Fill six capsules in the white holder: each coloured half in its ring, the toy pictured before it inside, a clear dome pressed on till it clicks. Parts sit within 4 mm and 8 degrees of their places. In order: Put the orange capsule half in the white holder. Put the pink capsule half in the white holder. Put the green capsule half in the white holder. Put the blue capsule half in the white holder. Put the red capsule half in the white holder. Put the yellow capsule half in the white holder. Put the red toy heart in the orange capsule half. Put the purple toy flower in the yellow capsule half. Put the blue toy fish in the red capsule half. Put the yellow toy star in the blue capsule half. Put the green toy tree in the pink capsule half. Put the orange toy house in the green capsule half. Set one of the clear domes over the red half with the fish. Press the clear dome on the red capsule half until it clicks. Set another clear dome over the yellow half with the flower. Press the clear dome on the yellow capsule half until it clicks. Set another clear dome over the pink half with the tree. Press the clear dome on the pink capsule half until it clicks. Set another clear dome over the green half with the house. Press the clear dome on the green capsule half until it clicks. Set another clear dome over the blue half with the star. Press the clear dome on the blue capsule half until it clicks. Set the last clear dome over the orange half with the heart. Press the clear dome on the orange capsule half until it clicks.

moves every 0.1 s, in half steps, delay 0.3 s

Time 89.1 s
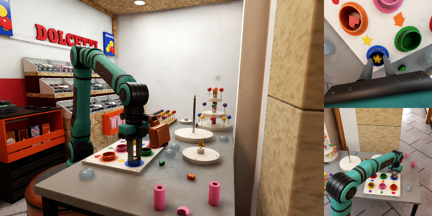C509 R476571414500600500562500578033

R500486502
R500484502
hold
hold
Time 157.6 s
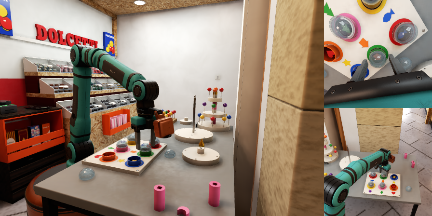C509 R484569436500600500579500561060

R500474502500500500460
R500482502500500500460
hold
hold
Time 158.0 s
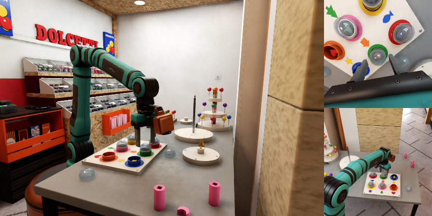C509 R484565436500600500579500561045

hold
hold
hold
hold
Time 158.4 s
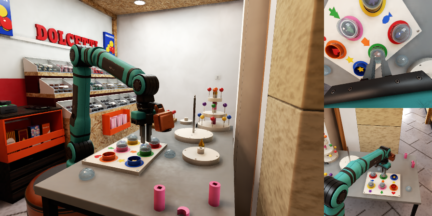C509 R484564436500600500579500561016

R498506500
R498514498
R498524498
R498528498
R498532500
R498538500
R500538500
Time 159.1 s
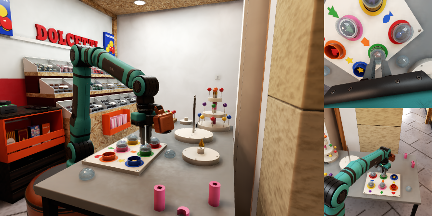C509 R484565436500600500579500561016

R500536500
R500526498
R500514498
R500496500
R502480500
